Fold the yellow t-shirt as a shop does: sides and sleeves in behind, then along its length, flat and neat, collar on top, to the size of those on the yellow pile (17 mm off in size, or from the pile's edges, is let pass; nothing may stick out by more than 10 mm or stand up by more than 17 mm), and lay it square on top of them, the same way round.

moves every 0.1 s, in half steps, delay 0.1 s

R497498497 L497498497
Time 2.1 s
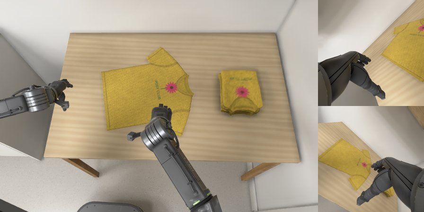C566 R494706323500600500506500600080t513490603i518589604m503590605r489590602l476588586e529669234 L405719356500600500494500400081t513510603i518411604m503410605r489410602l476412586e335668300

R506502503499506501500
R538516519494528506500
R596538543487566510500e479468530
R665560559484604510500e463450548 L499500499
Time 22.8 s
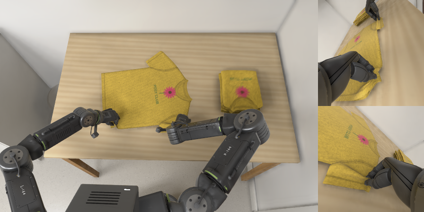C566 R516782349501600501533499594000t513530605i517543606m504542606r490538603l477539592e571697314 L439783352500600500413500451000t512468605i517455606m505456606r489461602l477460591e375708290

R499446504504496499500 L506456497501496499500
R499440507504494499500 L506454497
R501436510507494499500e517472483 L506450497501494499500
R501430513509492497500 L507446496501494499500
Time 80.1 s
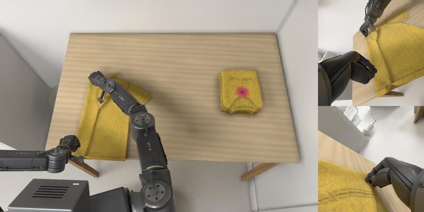C566 R408784409464588530432453557000t511549599i518536603m503540605r490538602l477540592e479728327 L403769320500600500507500400000t512460600i520457606m503461604r490458603l477456592e337694283

R504478496499500499500 L496492513503502500500
R506470494497500497500 L494488520506502500500
R509470494496500496500 L494486525506504500500
R511468494496498493500 L496486530507504501500
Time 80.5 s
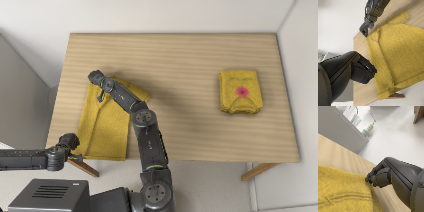C566 R408780408465589529432455557000t511549599i518536603m503540605r490538602l477540592e483724329 L402767324500600502506502400000t512460600i520457606m503461604r490458603l477456592e336693282

R514468494496498493500 L495486535507506501500
R518470493493500493500t502499502i500499499m501498498r500503500l500501500 L497488542508506500500e501490501
R521476493493500493500t501496504i500501499m500499499r500504500l500504500 L498490547510506499500e504492504
R524482493493500493500t501500502i500498497m500498498 L500494554511506500500
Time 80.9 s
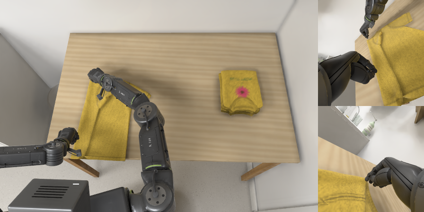C566 R410776408468591526430459558000t512548600i518538604m503541605r490540602l477541592e487715333 L401765331500600506503506400000t512460600i520457606m503461604r490458603l477456592e336691283

R530488493493500490500t500491504i501502498m500500499 L501496561513508499500
R541492490492502489500t500489505i501503500m501500500 L505500574516510499500i500501500
R557494489490502487500t499490504i500502500 L508502588518510499500e522512523
R575496488487504487500t499488504i501502501 L511504602520512500500e528514528
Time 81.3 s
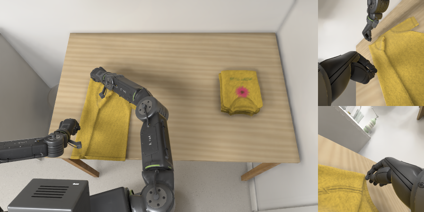C566 R417775407474594522428466560000t512548602i519540602m503542606r490542602l477544592e490708335 L402765343501599514498514401000t512460600i521456606m503461604r490458603l477456592e339692285

R589498485486504486500t498488503i501502501 L513506613521512499500e534522534
R598498485486506486500t498488504 L515506620523514497500i499502499e537526534
R599498484487506484500t497488504 L515508623523514497500e546536539
R592496485487506484500t497492503i501501501m500499499 L515510620524512499500e546538536
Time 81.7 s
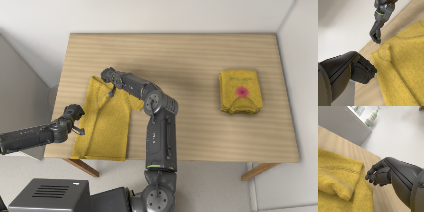C566 R432775404482597516428476565000t512547602i520540602m503542606r490542602l477544592e499698336 L404767363503597525491525404000t512460600i520457606m503461604r490458603l477456592e345696291

R582496486489506486500t497488504i502503502m500500499 L513512613523512497500e551542534
R564498488489504489500 L513512599520510497500
R544498490492504491500t496488503 L512512586517510497500
R527502490493504493500 L511514571516508499500
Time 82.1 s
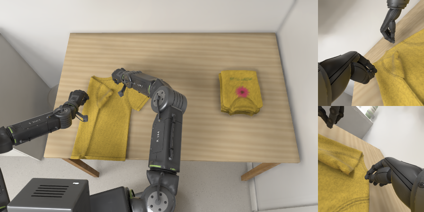C566 R444775403489599510428485568000t512547602i521541603m503542605r490542602l477544592e504692335 L407769381506594535485535408000t512460600i520457606m503461604r490458603l477456592e353702296

R517504494494504494500 L511514562513506499500
R510506496494502494500t496493502i501500500m500499500 L511516557511504500500
R507510496494502494500 L512516552510504499500
R506514494 L512518547510504499500
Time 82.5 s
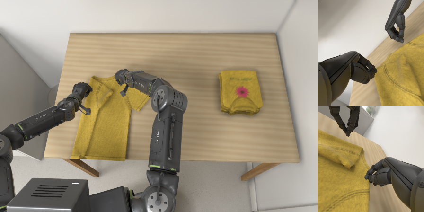C566 R447776402492599507429489570000t512546602i521540603m503542605r490542602l477544592e504691335 L409771392508591540482541411000t512460600i520457606m503461604r490458603l477456592e360708299

R506516494499502496500 L511518543509504497500
R506518494499502496500 L511518537507504499500
R504518496 L510520530507504499500
R503518497497502497500 L510518524
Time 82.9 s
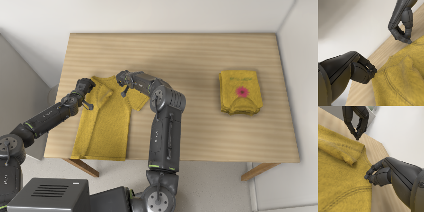C566 R448779402494600506430492571000t512546602i521540603m503541605r490542602l477544592e502692335 L411774399510590543480545413000t512460600i520457606m503461604r490458603l477456592e367714301

R501516496 L508518520504502499500
R500516497 L510516516
R499514496 L506514511
R499510496 L506510506501500499500
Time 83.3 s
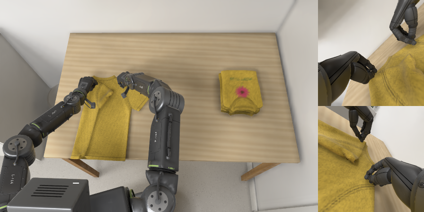C566 R448782402495600505430493571000t512546602i521540603m503541605r490542602l477544592e501694335 L412778403511589545479546414000t512460600i520457606m503461604r490458603l477456592e373718301

hold
R500500497
hold
hold
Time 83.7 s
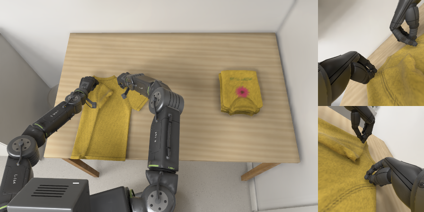C566 R448783402495600505430493571000t512546602i521540603m503541605r490542602l477544592e501695335 L413778403511589545479546414000t512460600i520457606m503461604r490458603l477456592e374719301

hold
L499498496
R497498497i500501500 L497498494
hold
L497498494
hold
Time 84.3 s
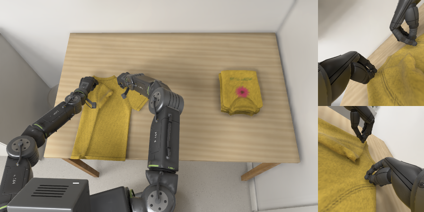C566 R448783402495600505430493571000t512546602i521540603m503541605r490542602l477544592e501695336 L412778403511589545480547414000t512460600i520457606m503461604r490458603l477456592e374719301

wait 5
R499502499
R499506499
R499508499
R499506496t497495502i499498500m501497499r500498500l500499500
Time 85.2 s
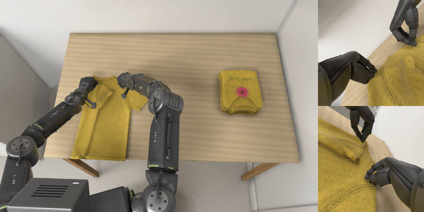C566 R448784402495600505430493571000t512546602i521540603m503541605r490542602l477544592e501696335 L412778403511589545479546414000t512460600i520457606m503461604r490458603l477456592e374719301

Rt499508495i498492497m501493497r500496500l500496500
Rt502518488i497486494m501490495
R500500497t502521485i496487494
Ri497488494m501491495
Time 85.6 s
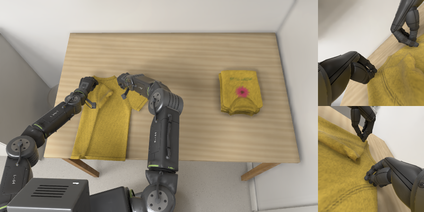C566 R448785402495600505430493571000t512549600i518537603m504539605r490539602l477541592e501697335 L412778403511589545479547414000t512460600i520457606m503461604r490458603l477456592e374719301

R500500497t503518487i499486492
Rt505519487
Rt506517488i499487493
Rt506516489
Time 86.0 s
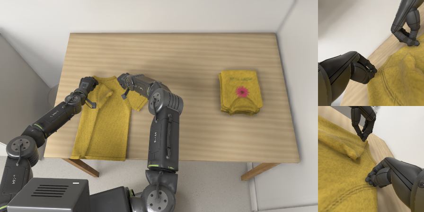C566 R448785402495600505430493571000t510551598i517536603m503535603r490538602l477540592e501697335 L412778403511589545479546414000t512460600i520456606m503461604r490458603l477456592e374719301

Li499502500
Rm501496498
hold
R500500497
R499502499
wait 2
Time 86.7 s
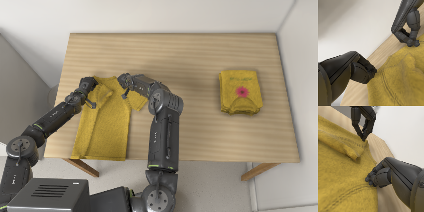C566 R448785402495600505430493571000t511551598i517535603m504534602r490538602l477540592e501698335 L412778403511589545479547414000t512460600i520456606m503461604r490458603l477456592e374719301

hold
R499502496
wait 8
Rt505515490 Li500502499
hold
hold
hold
hold
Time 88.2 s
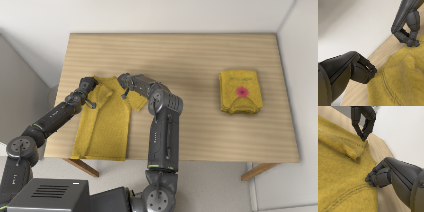C566 R448785402495600505430493571000t511551598i517535603m504534602r490538602l477540592e501698335 L412778403511589545479547414000t512460600i520457606m503461604r490458603l477456592e374719301

hold
hold
hold
hold
hold
hold
Li499502500
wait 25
L500504494
L501512493
L500518492
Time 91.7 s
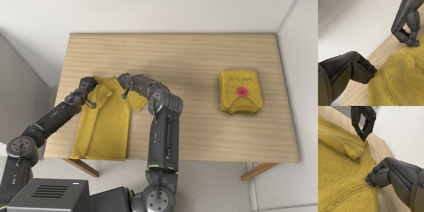C566 R448785402495600505430493571000t511551598i517535603m504534602r490538602l477540592e501698335 L412779403511589545479546414000t512460600i520456606m503461604r490458603l477456592e374720301

L501520493503498500500
L500518494
L499518493
L500512494
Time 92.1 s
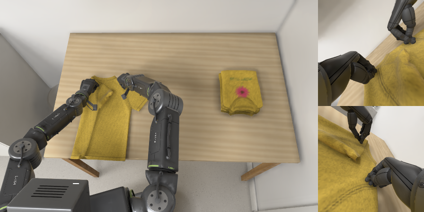C566 R448785402495600505430493571000t511551598i517535603m504534602r490538602l477540592e501698335 L413782402511588546480547414000t512460600i520456606m503461604r490458603l477456592e375724300

L500508494
Lt498497499i499506498m500504500r500504500l500503500
L497502497t500485494i498513495m501507498l500504500
L494500497t503475486i497519491m501510495
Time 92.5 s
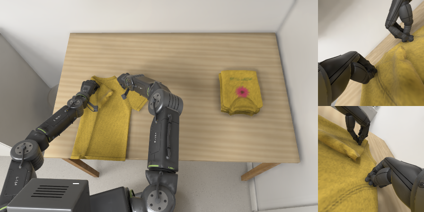C566 R448785402495600505430493571000t511551598i517535603m504534602r490538602l477540592e501698335 L413784402511588546480547414000t512460600i521458606m503462605r489460603l477458592e375725299

L493498499i495515493r500501499l500502499
L492498497i496512494
R500504497 L490498499t504479487i499515492
L490498499m501510494
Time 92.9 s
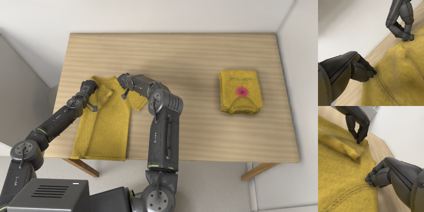C566 R448785402495600505430493571000t511551598i517535603m504534602r490538602l477540592e501698335 L412784402511588546480547414000t511455600i517461604m504461605r490462602l477461591e375725299

R499502496 L487498498i499515492
L486498500t505479488i499516492
L486500500t506480488
L483498500
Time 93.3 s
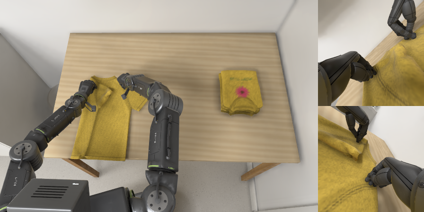C566 R448785402495600505430493571000t511551598i517535603m504533602r490538602l477540592e501698335 L410784402511588546480547414000t511454600i517461604m502461605r489462602l477461591e374725299

L483498500
L479498501
L479500501
L479500501
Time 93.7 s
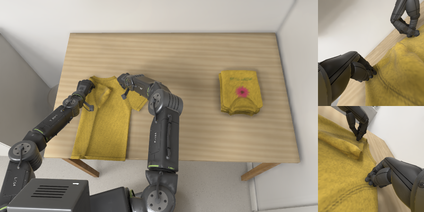C566 R448785402495600505430493571000t511551598i517535603m504533602r490538602l477540592e501698335 L407784403511588546480547414000t511454600i517462604m502461605r489462602l477461591e373725299

L479500501
L483498500
hold
L496498499
